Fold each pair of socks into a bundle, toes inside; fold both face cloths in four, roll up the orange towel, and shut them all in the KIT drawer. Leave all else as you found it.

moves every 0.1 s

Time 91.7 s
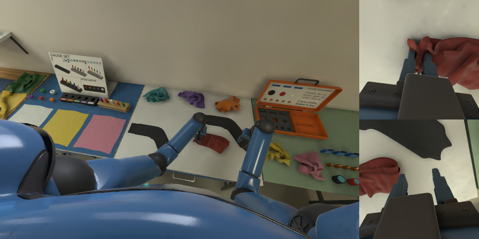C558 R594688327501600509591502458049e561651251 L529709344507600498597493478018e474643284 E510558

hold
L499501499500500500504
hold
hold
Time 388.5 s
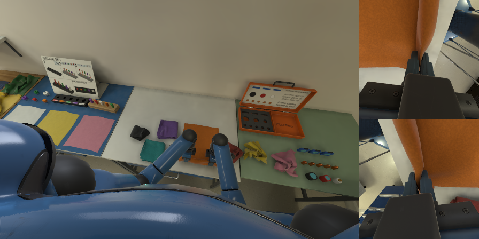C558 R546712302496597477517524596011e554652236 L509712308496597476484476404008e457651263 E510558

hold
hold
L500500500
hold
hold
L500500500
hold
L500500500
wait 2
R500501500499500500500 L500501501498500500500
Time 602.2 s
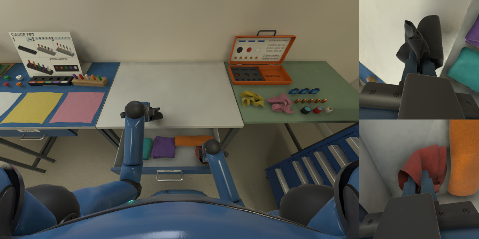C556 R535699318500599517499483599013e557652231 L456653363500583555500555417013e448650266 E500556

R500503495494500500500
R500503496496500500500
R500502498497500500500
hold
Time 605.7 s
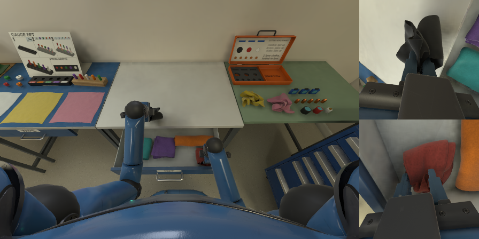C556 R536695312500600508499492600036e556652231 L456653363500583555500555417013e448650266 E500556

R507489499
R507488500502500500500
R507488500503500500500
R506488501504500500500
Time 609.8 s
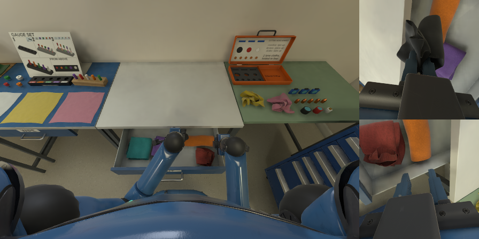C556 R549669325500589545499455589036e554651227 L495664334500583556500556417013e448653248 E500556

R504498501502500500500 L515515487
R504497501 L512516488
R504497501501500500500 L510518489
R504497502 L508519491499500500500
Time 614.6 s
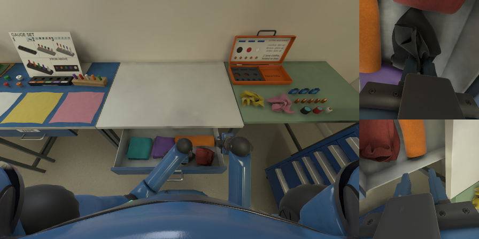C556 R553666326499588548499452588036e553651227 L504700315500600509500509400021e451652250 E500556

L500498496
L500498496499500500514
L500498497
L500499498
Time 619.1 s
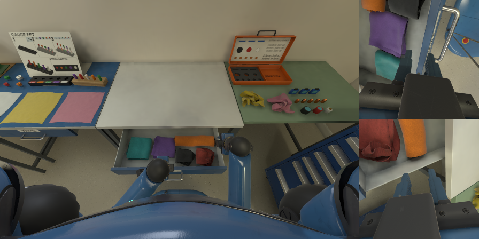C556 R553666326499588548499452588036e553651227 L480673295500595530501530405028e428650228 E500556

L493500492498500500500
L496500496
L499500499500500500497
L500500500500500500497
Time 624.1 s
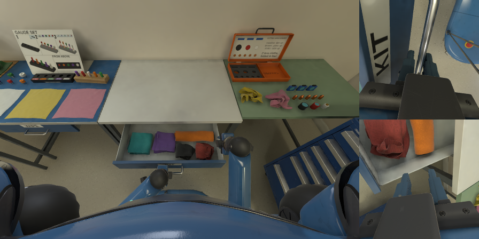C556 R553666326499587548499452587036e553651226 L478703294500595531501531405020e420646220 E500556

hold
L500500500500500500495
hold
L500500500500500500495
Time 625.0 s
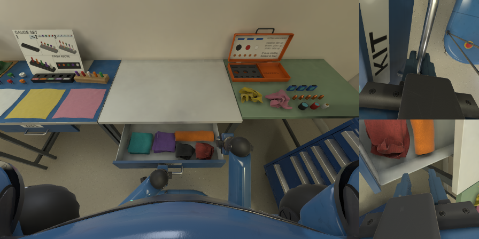C556 R553666326499587548499452587036e553651226 L478703294500595531501531405012e420646220 E500556

L500499500500501501497
L500499500500501501497
L500499500500501500505
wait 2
L500499501
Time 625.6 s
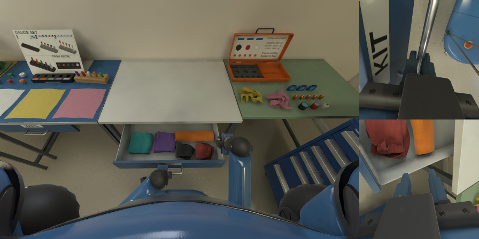C556 R553666326499587548499452587036e553651226 L478703294500595531502531405012e421646220 E500556

L500499502
L500499504
L500499505501502501500
L500499507502501501500
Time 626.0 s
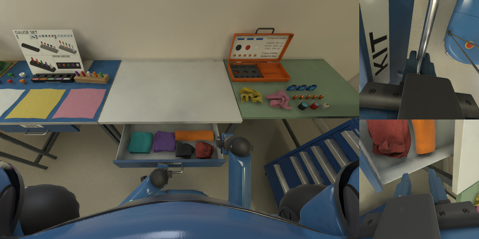C556 R553666326499587548499452587036e553651226 L478703295500595531502531405012e421646220 E500556

L500499509502501500500
L501499511502502500500
L501499512503502500500
L501499514505501500500
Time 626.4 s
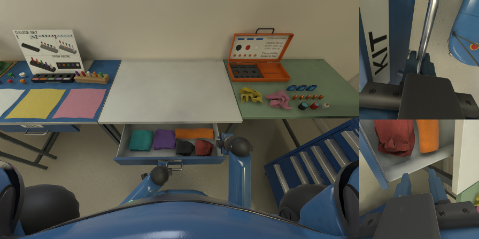C556 R553666326499587548499452587036e553651226 L478703300499594534502534406012e424647221 E500556

L501499516507501500500
L501499517508502500500
L501499518508502500500
L501499519508502500500
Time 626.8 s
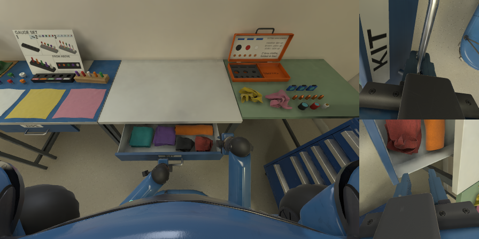C556 R553666326499587548499452587036e553651226 L478703307499589545502545411012e425648222 E500556

L501499519508502500500
L501499519508502500500
L501499518508502500500
L501499518507502500500
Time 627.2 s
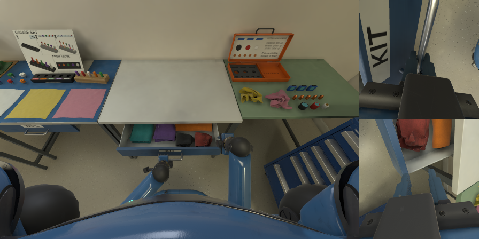C556 R553666326499587548499452587036e553651226 L478703314499584554502554416012e426648222 E500556

L501499518506502500500
L501499518506502500500
L501499518506502500500
L501499518506502500500
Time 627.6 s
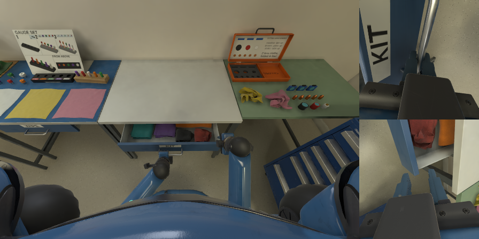C556 R553666326499587548499452587036e553651226 L478702322499579561501561421012e429649224 E500556

L502499518505501500500
L502499518505501500500
L502499518506502500500
L502499518506502500500
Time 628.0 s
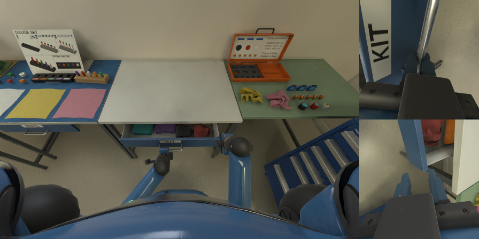C556 R553666326499587548499452587036e553651226 L478702331499574568501568426012e432650226 E500556

L502499518506501501500
L502499518505501501500
L502499518505502500500
L502499518505502500500
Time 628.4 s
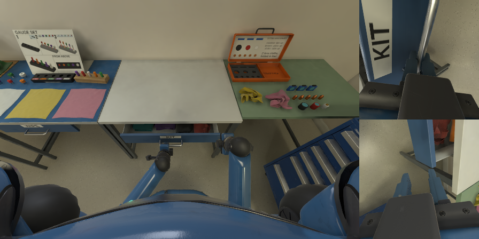C556 R553666326499587548499452587036e553651226 L478702338499569572501572431012e435651229 E500556

L502499517505501500500
L502499517504501500500
L502499517504501500500
L502499518504501500500
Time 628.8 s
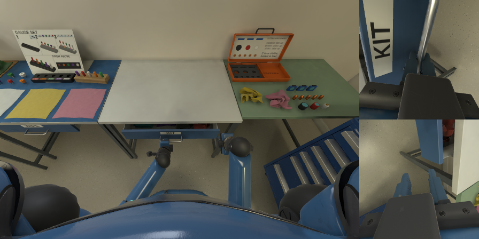C556 R553666326499587548499452587036e553651226 L478702345499564577501577436012e438652232 E500556

L502499517504501500500
L502499516504501501500
L502499515504501501500
L502499513503501500500
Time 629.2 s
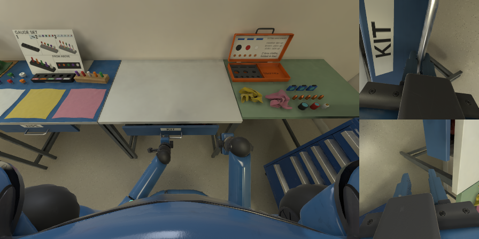C556 R553666326499587548499452587036e553651226 L477702352498560580501580440012e441652236 E500556

L502499511502502500500
L502499510
L502499509502501500500
L502499507
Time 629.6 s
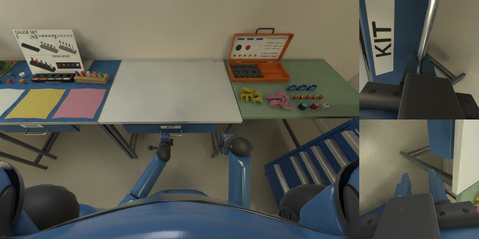C556 R553666326499587548499452587036e553651226 L477702356499558581501581442012e442653238 E500556

L503499505
L503500504
L502500503
hold
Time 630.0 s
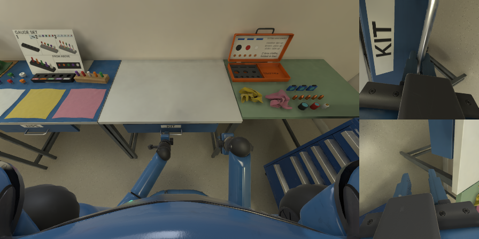C556 R553666326499587548499452587036e553651226 L477702357499558582501582442012e443653239 E500556

hold
hold
L503500502
hold
L502500504
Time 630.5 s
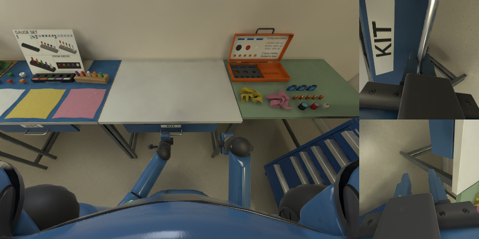C556 R553666326499587548499452587036e553651226 L478702358499558582501582442012e443653240 E500556

L502500505
L502500506
L503500505
L503500505
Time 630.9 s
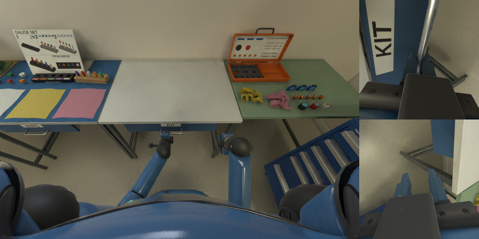C556 R553666326499587548499452587036e553651226 L478702360499558582501582442012e444653241 E500556

L502500506
L502500505
hold
L502499505
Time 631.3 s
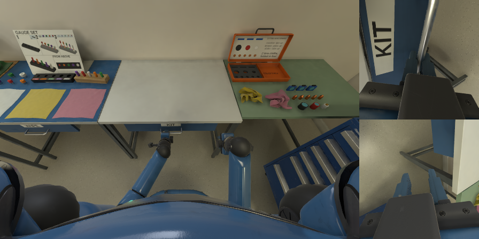C556 R553666326499587549499451587036e553651227 L477702361499558582501582442012e444653242 E500556

hold
hold
L503499505501501501492
hold
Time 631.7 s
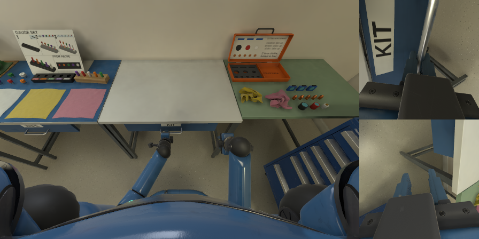C556 R553666326499587549499451587036e553651227 L477702361499558582501582442012e444653242 E500556

hold
hold
hold
hold
L502499505500501500510
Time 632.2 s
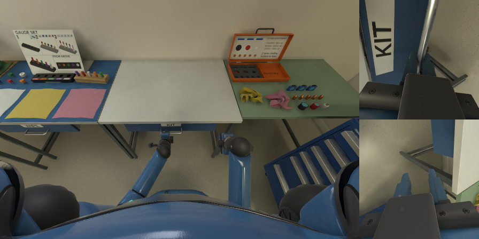C556 R553666326499587549499451587036e553651227 L477702361499558582501582442012e444653242 E500556

L502499504
L502499504501501500511
L503499503
L500502499499500501506
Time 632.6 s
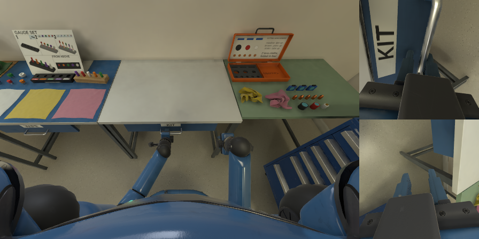C556 R553667326499587548499452587036e553651226 L478701361500557582501582443023e444653242 E500556

L499501497
hold
hold
hold
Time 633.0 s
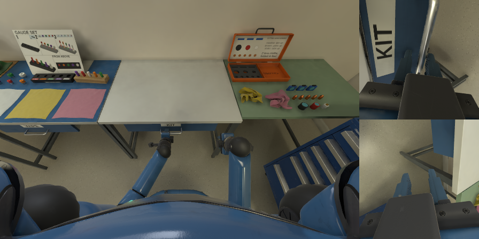C556 R553666326499587548499452587036e553651226 L478701361499558582500582442028e444653242 E500556

hold
hold
L500500499
L500499498
L500498497
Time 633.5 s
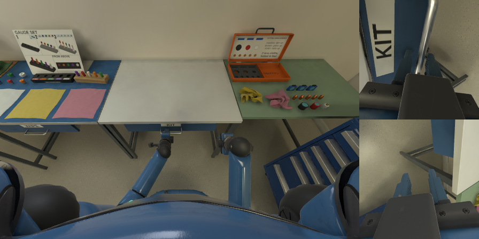C556 R553666326499587548499452587036e553651226 L478701360499558582500582442028e444653241 E500556

L500496494
L500493490
R500500500500500500503 L500490486
L500487483
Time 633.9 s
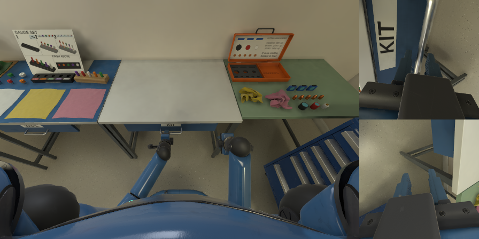C556 R553667326499588548499452588036e553651226 L478699357499558582500582442028e442653237 E500556

R500499500500500500507 L500486481500500500503
L500486480499500500500
R500500500500500500508 L499486480497500500513
L498487480495500500500
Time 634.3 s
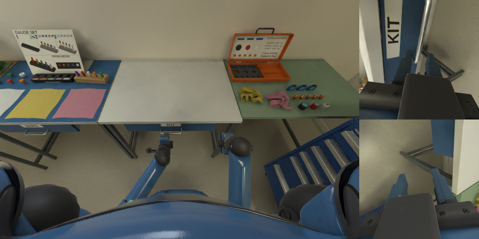C556 R553666326499588548499452588051e553651226 L478692347499560580500580440028e438652231 E500556

R500500499500500500508 L495487479494500500523
L493487479494500500500
R500499500500500500507 L493486481494500500510
L493486482494500500500
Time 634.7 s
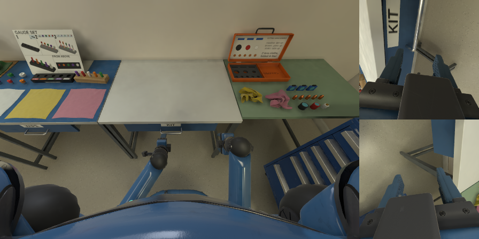C556 R553667326499588548499452588065e553651226 L475687339499566575500575434058e434650226 E500556

R500500500500500500508 L492486483493500500508
L491485484493500500500
R500500500500500500507 L490484485493500500509
L489484485493500500500
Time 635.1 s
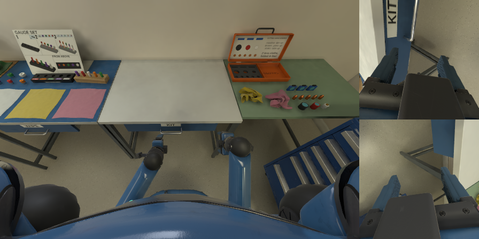C556 R553666326499588548499452588080e553651226 L472680331500573568500568427076e433649222 E500556

R500500500500500500507 L489483486493500500508
L489483487494500500500
R500500500500500500505 L489484488494500500506
L490487491495500500500
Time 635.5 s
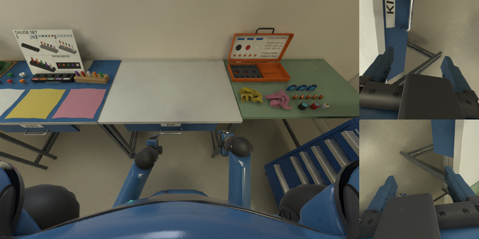C556 R553667326499588548499452588093e553651226 L466672324500580559500559420093e434649220 E500556

L493490494496499500500
L495493496
L497496499499500500500
R500499500
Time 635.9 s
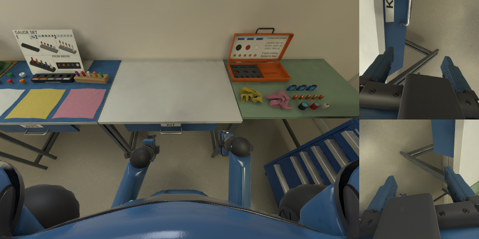C556 R553667326499588548499452588093e553651226 L464669322500583556501556417093e435649220 E500556

L500500500
hold
hold
hold
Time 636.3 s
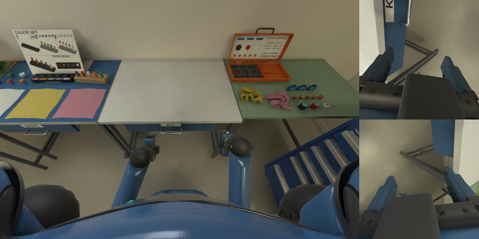C556 R553666326499588548499452588093e553651226 L464669322500583556500556417093e435649220 E500556

hold
hold
hold
hold
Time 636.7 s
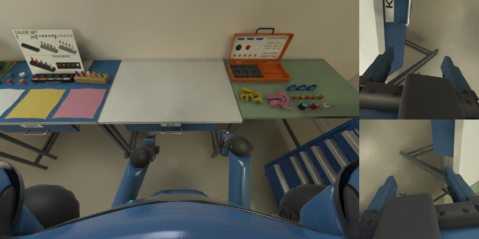C556 R553666326499588548499452588093e553651226 L464669322500583556500556417093e435649220 E500556

done
